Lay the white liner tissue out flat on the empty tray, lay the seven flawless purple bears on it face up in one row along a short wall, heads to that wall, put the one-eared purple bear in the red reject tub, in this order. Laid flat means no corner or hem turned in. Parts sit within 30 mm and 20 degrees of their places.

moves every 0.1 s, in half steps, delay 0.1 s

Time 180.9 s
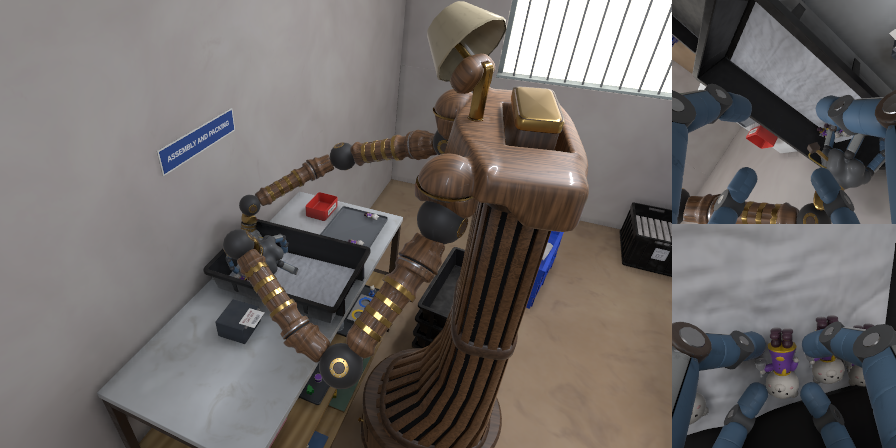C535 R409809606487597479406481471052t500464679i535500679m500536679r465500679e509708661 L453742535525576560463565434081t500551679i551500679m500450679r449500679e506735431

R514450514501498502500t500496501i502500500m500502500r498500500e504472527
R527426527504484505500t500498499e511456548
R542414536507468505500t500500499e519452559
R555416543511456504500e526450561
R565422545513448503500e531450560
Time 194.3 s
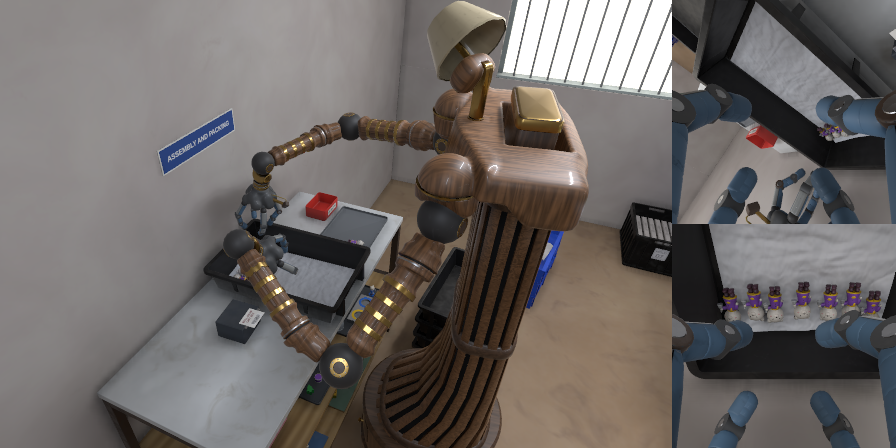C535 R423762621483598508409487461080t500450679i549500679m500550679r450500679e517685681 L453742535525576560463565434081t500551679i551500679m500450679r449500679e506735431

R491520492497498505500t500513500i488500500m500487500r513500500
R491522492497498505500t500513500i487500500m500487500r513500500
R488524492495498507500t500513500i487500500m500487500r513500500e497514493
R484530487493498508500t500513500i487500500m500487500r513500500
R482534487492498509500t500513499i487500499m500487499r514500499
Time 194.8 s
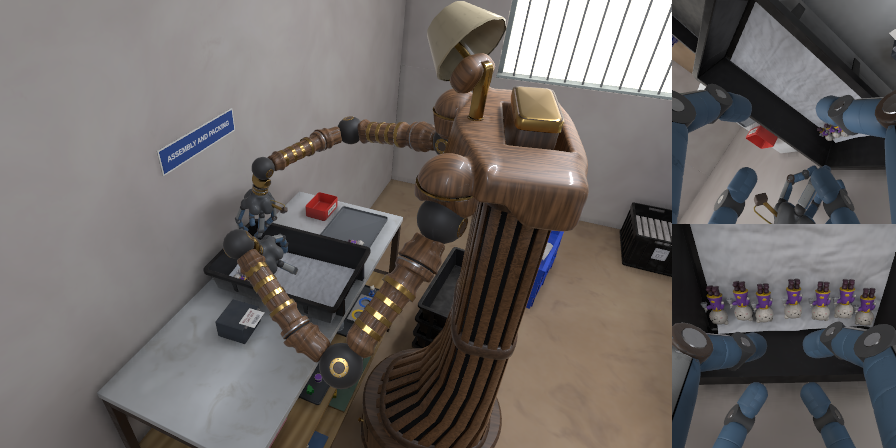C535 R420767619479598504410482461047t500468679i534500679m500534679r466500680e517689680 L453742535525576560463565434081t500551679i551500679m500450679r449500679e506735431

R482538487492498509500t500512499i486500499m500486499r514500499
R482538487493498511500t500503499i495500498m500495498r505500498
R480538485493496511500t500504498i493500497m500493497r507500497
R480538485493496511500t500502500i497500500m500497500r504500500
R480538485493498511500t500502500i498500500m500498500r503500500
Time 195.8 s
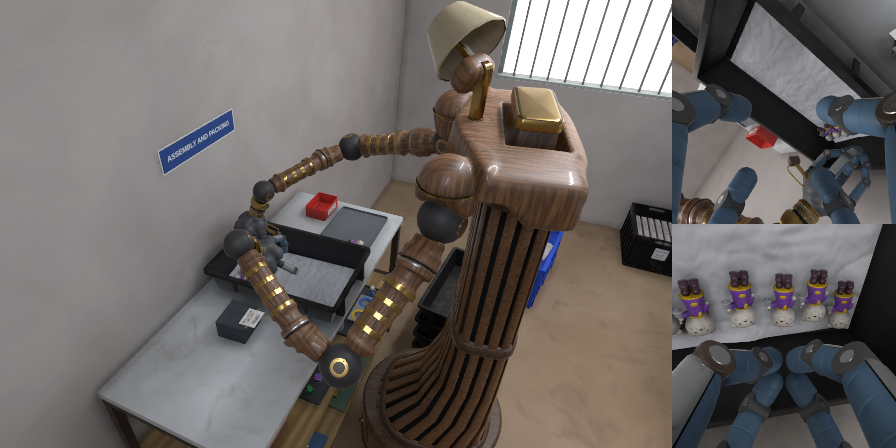C535 R407789610463593491416463460012t500484678i516500678m500516678r485500678e518706675 L453742535525576560463565434081t500551679i551500679m500450679r449500679e506735431

R483534488495498509500t500503499i496500498m500496498r504500498
R485530491495500507500t500500501i500500501m500500501r499500500
R489524493498500504500t500499501m500501501
R493518498i502500502
R495516497m500501500
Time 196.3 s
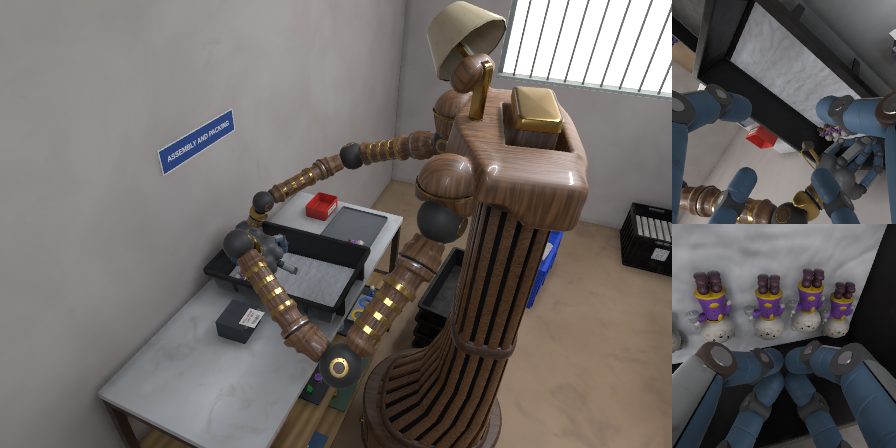C535 R402798607458590486419456461011t500485679i515500679m500515679r486500678e519713671 L453742535525576560463565433081t500551679i551500679m500450679r449500679e506735431

R496516498e493504485
R499512498e494502489
R501510502e495502491
R504512502
R504510502
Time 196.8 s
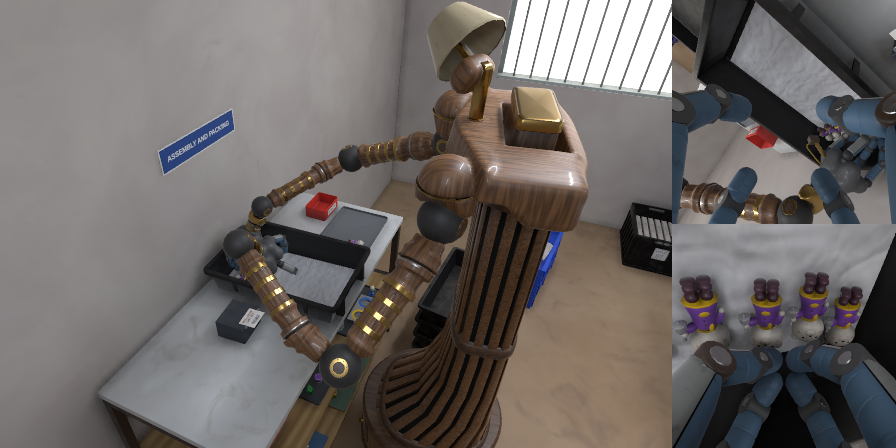C535 R400802606457589486420456461012t500484679i516500679m500516679r485500678e518714669 L453742535525576560463565434081t500551679i551500679m500450679r449500679e506735431

hold
R503500500
R500500497t500496502
R499500493t500495503
R499500493
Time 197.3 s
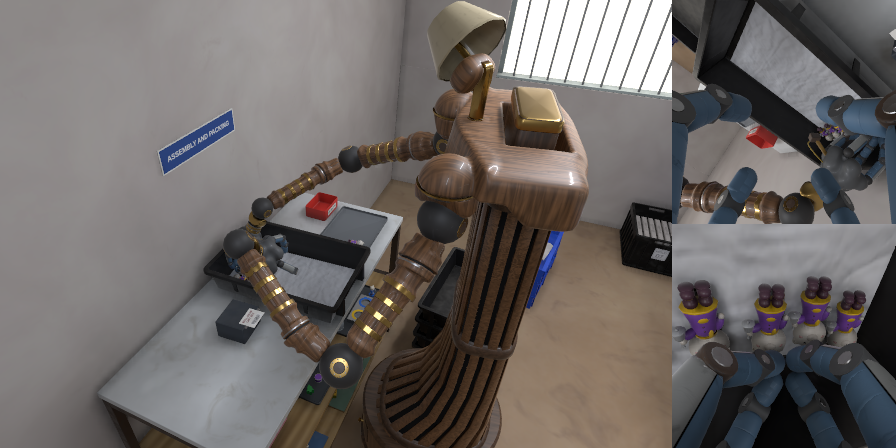C535 R400804606457589486420456461009t500487677i516500679m500516679r485500678e518715668 L453742535525576560463565434081t500551679i551500679m500450679r449500679e506735431

R501500494t500494503
Rt500494503
R503496500t500494503
R503490500t500494503
R503486500
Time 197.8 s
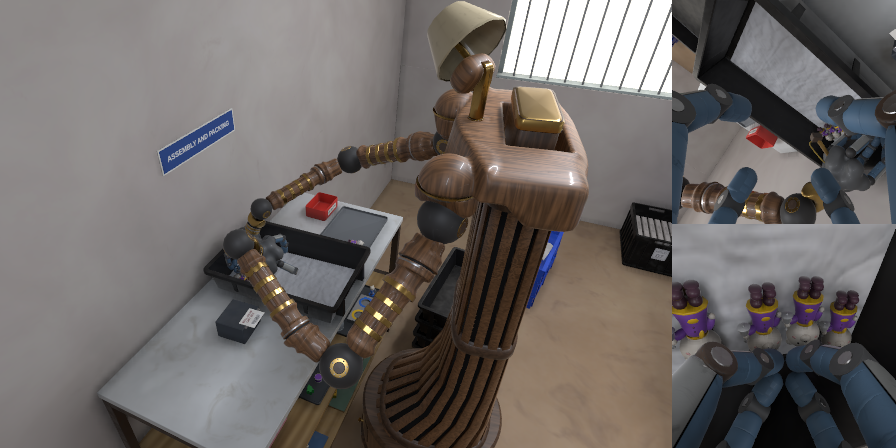C535 R400803604457589486420456461011t500485679i516500679m500516679r485500678e517715667 L453742535525576560463565434081t500551679i551500679m500450679r449500679e506735431

R503482500
R508474504t500501499
R519462505t500503498
R528456506504492499500t500498498i505500499m500506500r494500500e502474522
R532462502516476495500t500491499i511500499m500511500r488500500e486458511
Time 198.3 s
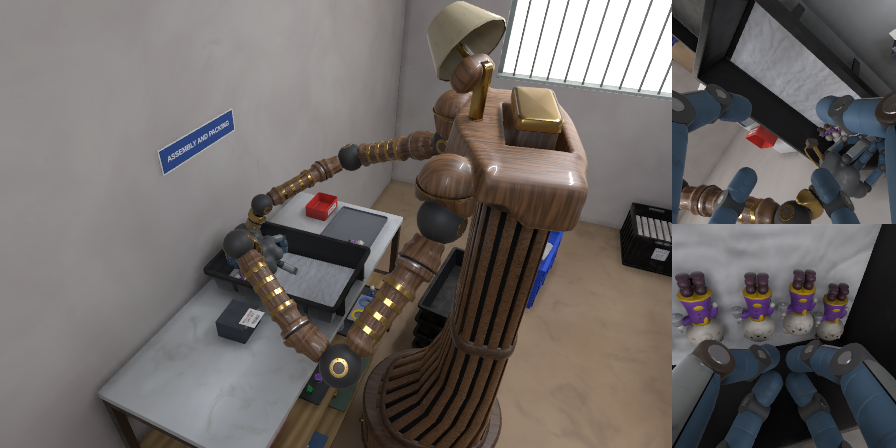C535 R402798605457589486420456461014t500482680i516500679m500516679r485500679e518713670 L453742535525576560463565434081t500551679i551500679m500450679r449500679e506735431

R532472498525462490500t500485500i516500500m500516500r484500500e472452494
R526484494531454485500t500483500i519500501m500518501r481500501e463452476
R522490492532448482500t500482500i519500501m500519501r481500501e455450464
R521492491531446481500t500482500i519500500m500520500r481500500e456454458
R521492494529448482500i514500500r486500500e459462456
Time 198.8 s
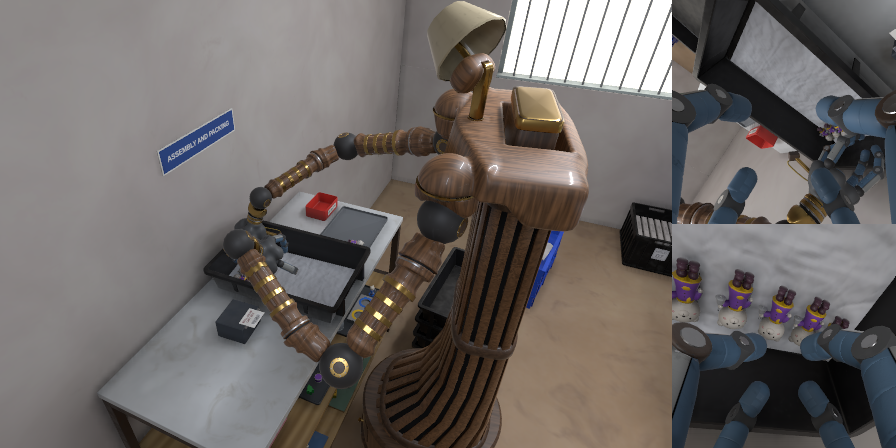C535 R409792604470595494436475427053t500463679i536500679m500535679r464500679e512700670 L453742535525576560463565434081t500551679i551500679m500450679r449500679e506735431

R522494492528448480500m500509500e464470452
R519494498525446477500e466474448
R511494501521446475500e464474442
R499492508518448475500
R489494512518446475500
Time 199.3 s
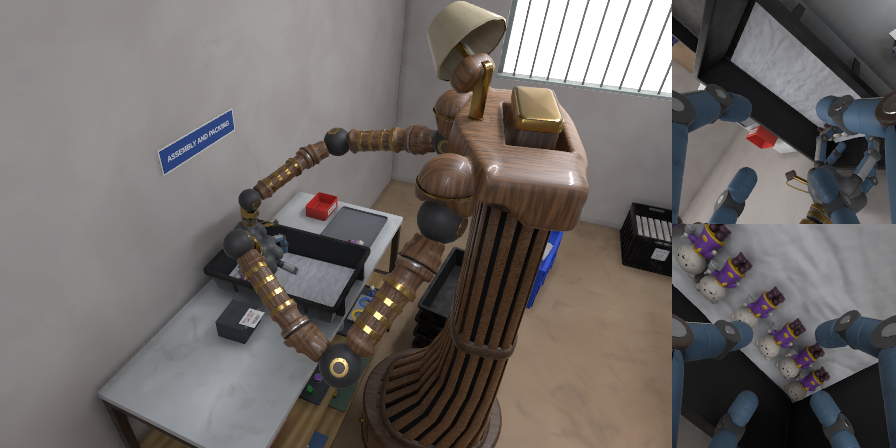C535 R414790604489599507480505402079t500451679i549500679m500550679r451500679e503691659 L453742535525576560463565434081t500551679i551500679m500450679r449500679e506735431

R484496513517446473500
R483496511514450473500
R485494510511458476500
R491496508509468482500
R497498505505480491500
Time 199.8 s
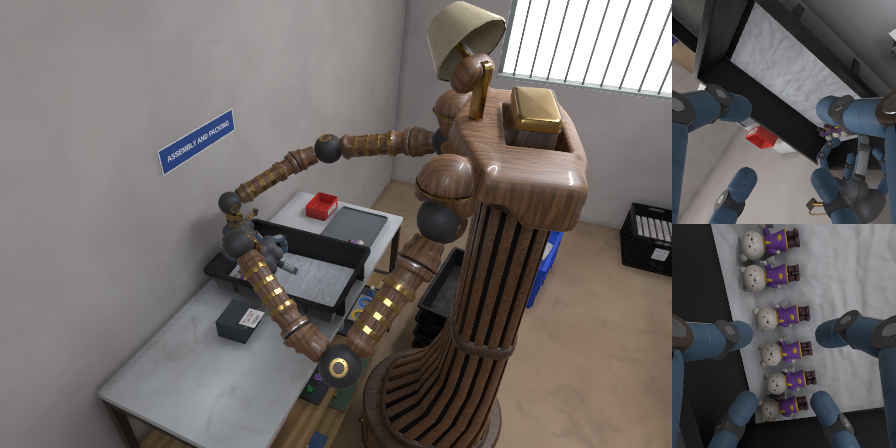C535 R410789607507598520529517406080t500451679i549500679m500550679r450500679e495690639 L453742535525576560463565433081t500551679i551500679m500450679r449500679e506735431

hold
R503498503500498500500
hold
hold
R503500500503500503500t500506500i495500500m500494500r506500500
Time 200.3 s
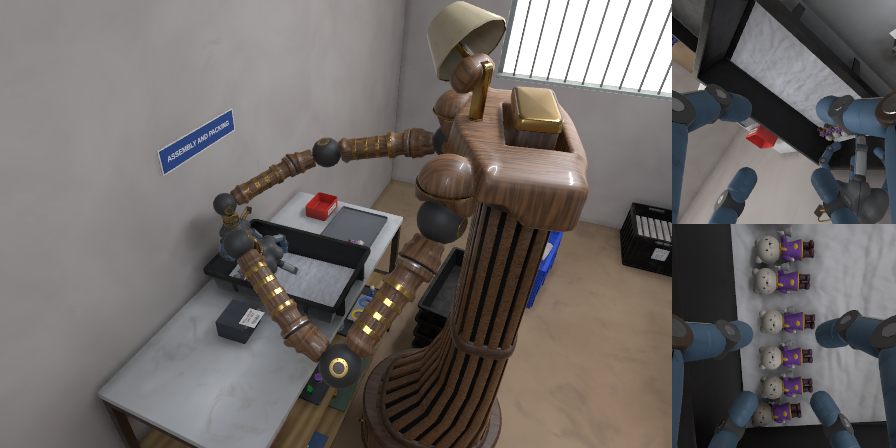C535 R409789608510597522539517409080t500451679i549500679m500550679r450500679e494690634 L453742535525576560463565434081t500551679i551500679m500450679r449500679e506735431

R501500502503500507500t500511500i489500500m500489500r511500500
R498502501505500509500t500512500i488500500m500488500r512500500
R498502501506500511500t500512500i488500500m500488500r512500500
R498504501507500512500t500512500i488500500m500488500r512500500e497494497
R498504504510502515500t500512500i488500500m500487500r512500500
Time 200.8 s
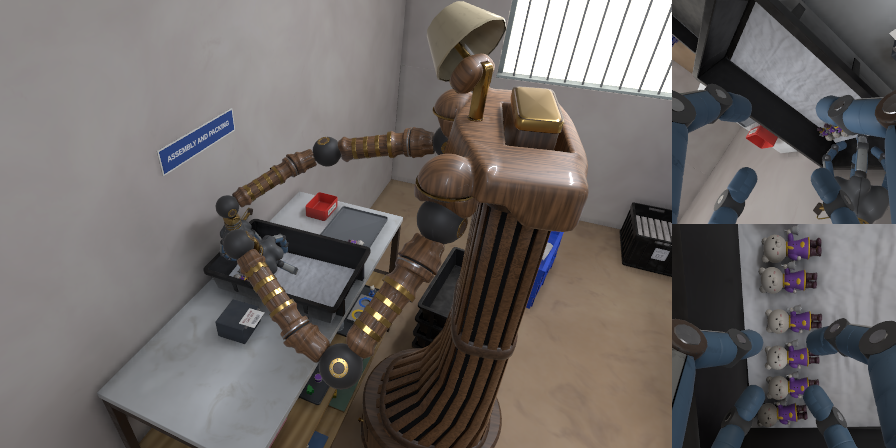C535 R408790607504596526538523410055t500463679i538500679m500538679r462500679e494690636 L453742535525576560463565434081t500551679i551500679m500450679r449500679e506735431

R497504503508502517500t500512500i487500500m500487500r513500500
R497506503508500517500t500503499i496500499m500497499r503500499
R497508503510500515500t500505498i493500497m500493497r507500497
R498508501510500515500t500503500i497500500m500497500r503500500
R498506501507500515500i496500501m500496501r504500501
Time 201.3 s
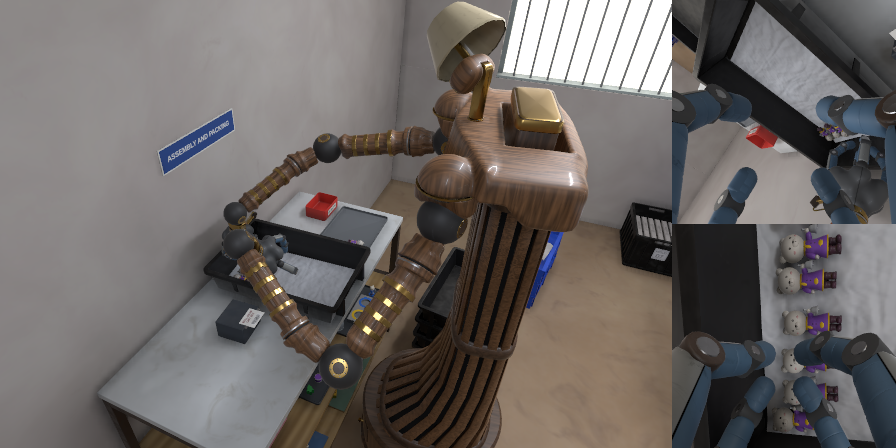C535 R406792608491593534533536412029t500476678i525500678m500525678r475500678e495688638 L453742535525576560463565434081t500551679i551500679m500450679r449500679e506735431

R498506501506500513500t500502501m500497501r503500501
R500506503506500511500t500502499i497500499m500497499r503500499
R499508506503500507500t500505498i494500497m500493497r507500497
R498512507503500503500t500501500i499500500m500499500r501500500
R496516508501500502500t500499501
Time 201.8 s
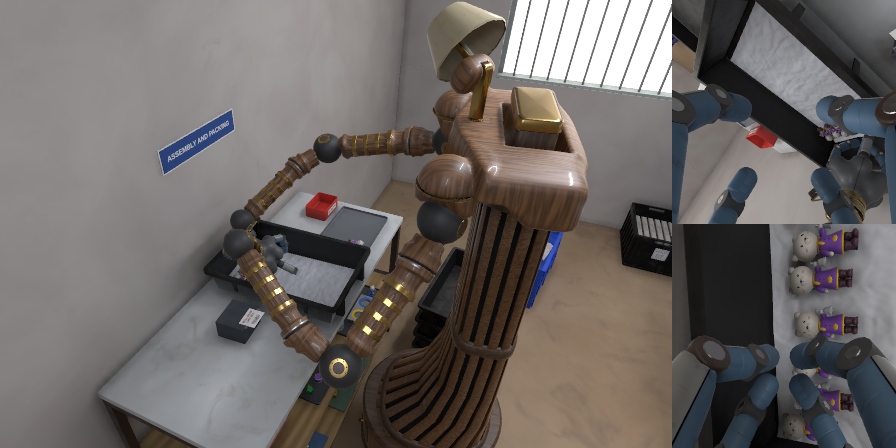C535 R405794609481590540528544415019t500481678i520500678m500519678r480500678e495689639 L453742535525576560463565434081t500551679i551500679m500450679r449500679e506735431

R496518508
R498516510
R499514508
R501512507
R502512506
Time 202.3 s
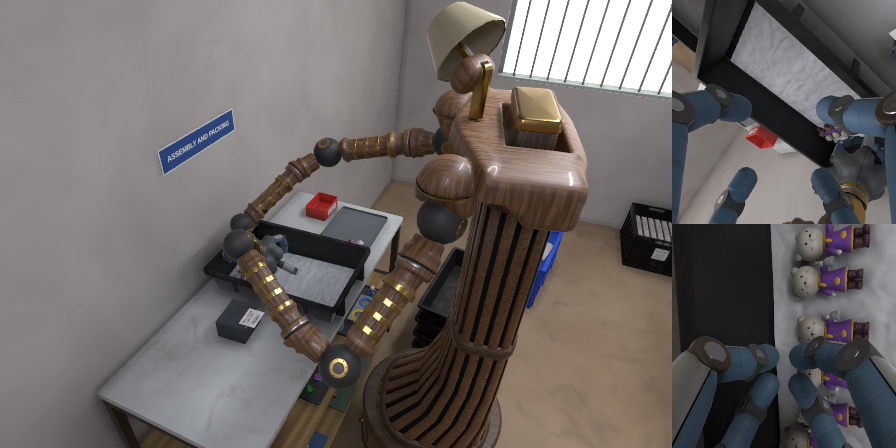C535 R403799611480589541528545415019t500480679i520500679m500519679r481500679e495692637 L453742535525576560463565434081t500551679i551500679m500450679r449500679e506735431

R503512503e499508486
R503512500
R503510500
R504506502
hold
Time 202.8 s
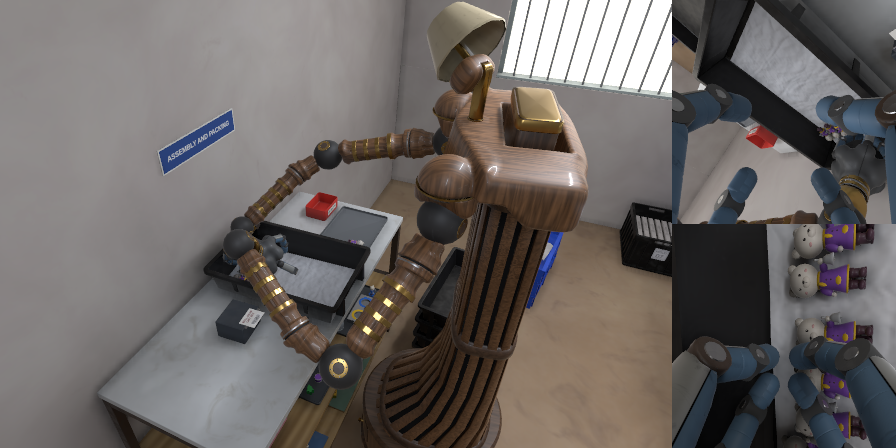C535 R403803611480589541528545415018t500480679i520500679m500518678r481500679e495694636 L453742535525576560463565434081t500551679i551500679m500450679r449500679e506735431

R502500499m500503502
R501500494m500504502
R501500492m500505502
R500500490
R498500491m500506503
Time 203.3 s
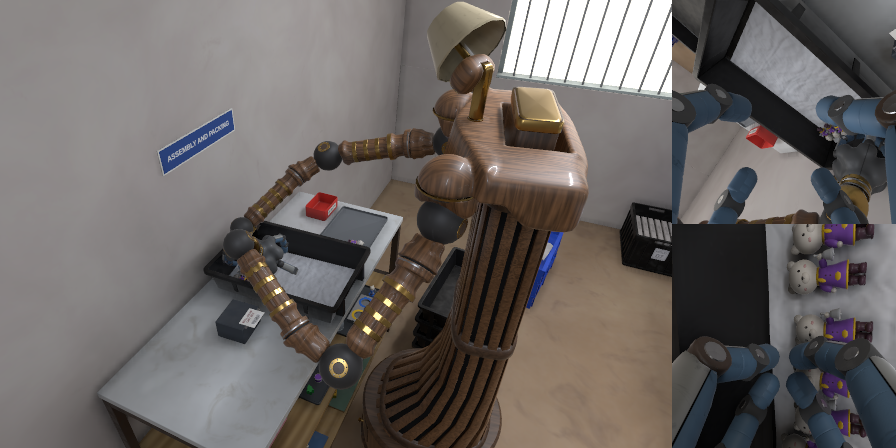C535 R403803610480589540528545415017t500480679i520500679m500517677r481500679e495694635 L453742535525576560463565434081t500551679i551500679m500450679r449500679e506735431

R499500493m500507503
Rm500508504
hold
Rm500509504
hold
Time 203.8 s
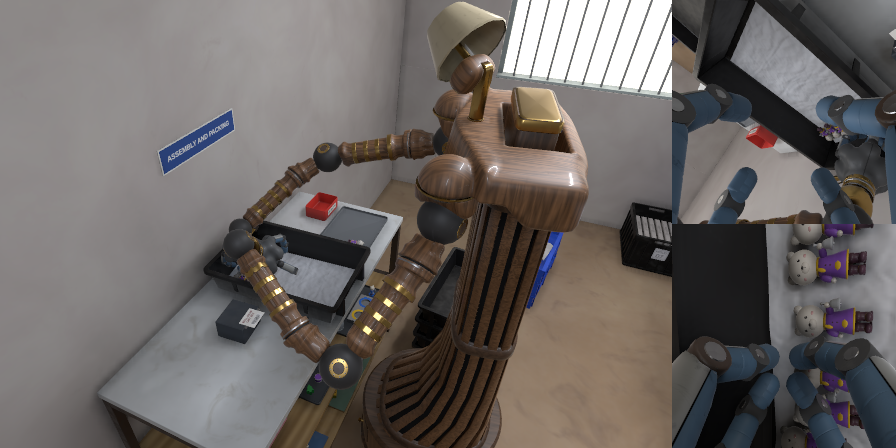C535 R402803608480589540528545415017t500480679i520500679m500517677r481500679e495695633 L453742535525576560463565434081t500551679i551500679m500450679r449500679e506735431

Rm500510504
R504492502m500510505
R504486502m500511505
R503482503
R503478500m500505502
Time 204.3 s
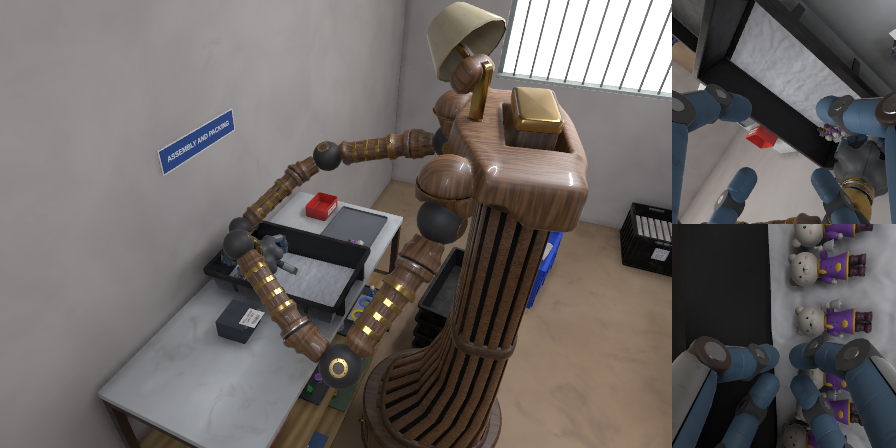C535 R402801609480589540528545415024t500480679i520500679m500524681r481500679e495694634 L453742535525576560463565434081t500551679i551500679m500450679r449500679e506735431

R511462491m500499499
R522450482500496500500t500497500i503500500m500497497r497500500e497468513
R530450486498476494500t500492500i508500500m500501497r491500500e502458537
R536460494496456488500t500486500i513500500m500508498r486500500e512462560
R540472501496442488500t500483500i517500500m500515499r483500500e519468572
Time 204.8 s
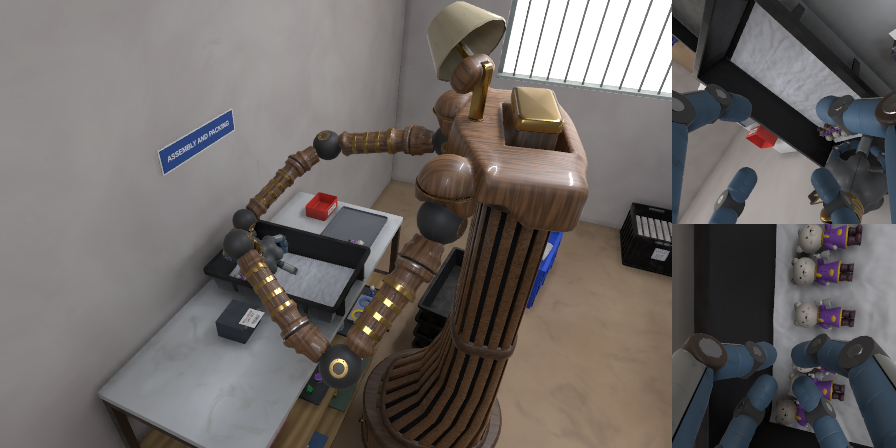C535 R406791605477590537539543419030t500475679i524500679m500525679r476500678e495686640 L453742535525576560463565434081t500551679i551500679m500450679r449500679e506735431

R538478503497434490500t500482500i519500500m500518500r481500500e522468572
R541484506498432491500t500483500i519500500m500518500r482500500e525474570
R539484507499432493500m500513500e528474567
R538484505499432496500e529472561
R541488506502432499500
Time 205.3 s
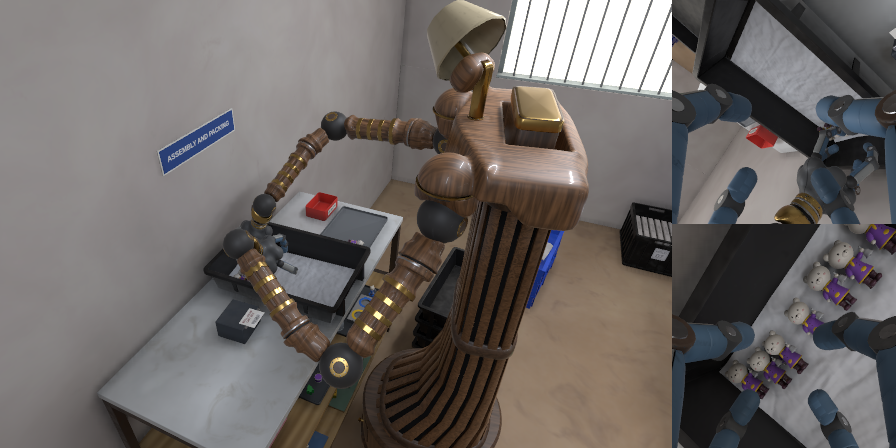C535 R416786605467593519582538458077t500451679i548500679m500548679r452500678e502676660 L453742535525576560463565434081t500551679i551500679m500450679r449500679e506735431

R539486507503434503500
R540488509504434505500
R538488508505434506500
R535486508506438508500e530466540
R531490506506452508500
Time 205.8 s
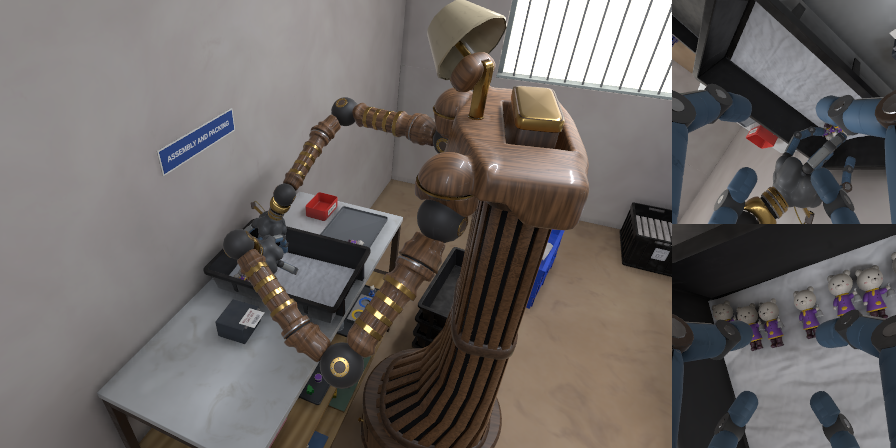C535 R426783606458591499589542517080t500450679i550500679m500550679r451500678e511668677 L453742535525576560463565434081t500551679i551500679m500450679r449500679e506735431

R522492502503466507500
hold
R504498502500496500500
hold
hold
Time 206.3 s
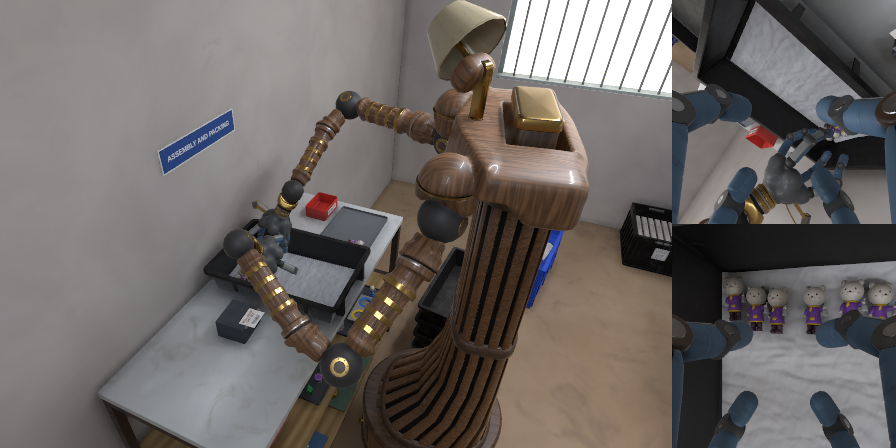C535 R429782606455589493582544536080t500450679i550500679m500550679r451500678e515663682 L453742535525576560463565434081t500551679i551500679m500450679r449500679e506735431

R524492514499500498500t500503500i498500500m500498500r502500500
R548486528498500494500t500508500i492500500m500492500r508500500
R571480540497500493500t500511500i488500500m500489500r511500500
R585476547497500490500t500502500i497500500m500497500r502500500
R593478551497500490500t500504498i494500498m500494498r506500498
